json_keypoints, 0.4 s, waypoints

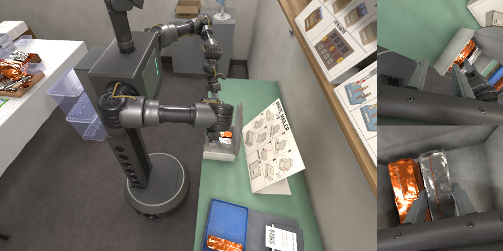R 474 -11 41, 42 0 -91, -1 -100 0, 45. L 434 206 150, 23 -43 -87, 37 -79 49, 40. Base. Camera 399 -720 978, -10 65 -75, 99 12 -2
{"right": {"points": [423.5, -10.7, 149.5, 474.5, 21.0, 40.7, 473.7, -43.7, 40.6]}, "left": {"points": [406.0, 257.0, 254.7, 444.6, 181.9, 164.4, 422.5, 229.2, 135.3]}, "base": [0.0, 0.0, 0.000]}

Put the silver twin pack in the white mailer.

{"right": {"points": [423.4, -6.7, 146.6, 474.5, 32.4, 37.7, 473.4, -47.3, 37.8]}, "left": {"points": [406.1, 257.0, 254.9, 444.6, 181.9, 164.6, 422.6, 229.2, 135.5]}}
